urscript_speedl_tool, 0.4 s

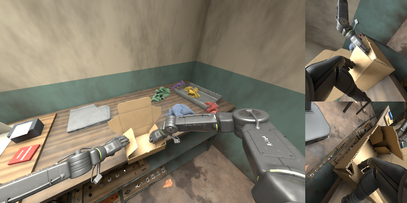R 44 582 384, 19 89 42, -92 31 -25, 80, tips 14 -7 103, 17 81 106, 4 89 105, -11 90 102, -24 88 86. L -171 518 291, 0 87 49, -79 30 -53, 81, tips 13 11 103, 17 -90 104, 3 -90 105, -10 -90 102, -24 -88 86. Base. Head -13 36. Camera 1413, 0 59 81, 100 0 0

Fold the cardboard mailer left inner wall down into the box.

speedl(in_tool([0.000, -0.001, 0.000, 0.00, 0.00, 0.00]), a=5) # right
rq_move(6) # right
set_thumb([0.000, 0.000, 0.000]) # right
set_index([0.001, 0.005, -0.002]) # right
set_middle([0.000, 0.000, 0.000]) # right
set_ring([0.000, 0.000, 0.000]) # right
set_little([0.000, 0.000, 0.000]) # right
speedl(in_tool([0.031, -0.011, 0.070, -0.56, 0.01, 0.29]), a=5) # left
rq_move(0) # left
set_thumb([0.000, 0.000, 0.000]) # left
set_index([0.000, 0.000, 0.000]) # left
set_middle([0.000, 0.000, 0.000]) # left
set_ring([0.000, 0.000, 0.000]) # left
set_little([0.000, 0.000, 0.000]) # left
set_base([0.000, 0.000, 0.000])
set_head([0.00, 0.00])
